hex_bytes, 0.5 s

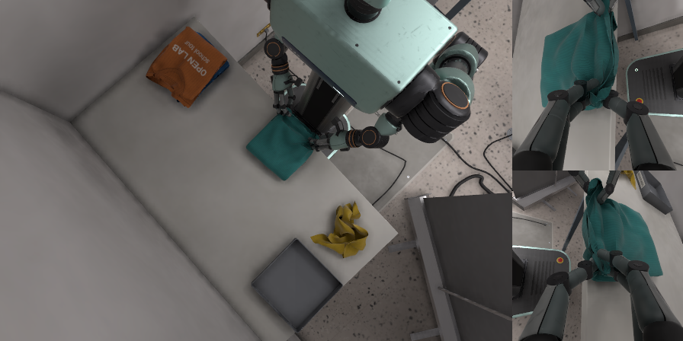R 119 1283 351, 20 60 -77, -63 -53 -57, 0, tips 0 -4 144, 12 7 147, -12 12 145. L 212 1282 241, -70 71 8, 62 54 57, 0, tips 0 6 146, 12 -6 147, -12 -7 146. Base. Camera 1322, 0 99 10, 100 0 0

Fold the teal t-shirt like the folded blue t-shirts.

7B578783B73D7D2742FFF8008008008008008008008008007BD86F84E8C77BD886FFF800800800800800800800800800800800800
